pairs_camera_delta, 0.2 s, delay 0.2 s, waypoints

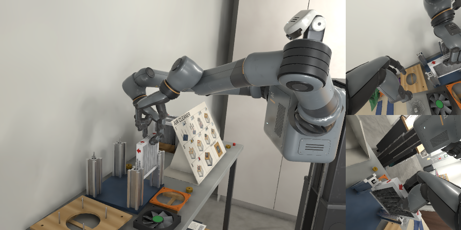R -84 96 1233, -20 98 -2, 95 19 -24, 12, tips 16 31 123, 25 60 125, 6 58 125, -14 59 120. L -74 43 1023, -6 95 30, 98 12 -17, 31, tips 17 -13 124, 26 -79 125, 6 -43 74, -13 -40 67. Base. Camera 697, 6 -95 -29

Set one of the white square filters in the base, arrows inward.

R: position x=-5 y=+65 z=+19 rotation rx=+3.1 ry=+0.6 rz=-0.7 grip=-11 thumb thumb_x=+1 thumb_y=+10 thumb_z=-3 index index_x=+0 index_y=-5 index_z=-2 middle middle_x=+0 middle_y=-4 middle_z=-2 ring ring_x=+0 ring_y=-1 ring_z=+0 | L: position x=-1 y=+1 z=+0 grip=+1 thumb thumb_x=+0 thumb_y=+0 thumb_z=+0 index index_x=+0 index_y=+0 index_z=+0 middle middle_x=+0 middle_y=+0 middle_z=+0 ring ring_x=+0 ring_y=+0 ring_z=+0 | base forward=+0 left=+0 turn_left=+0.1
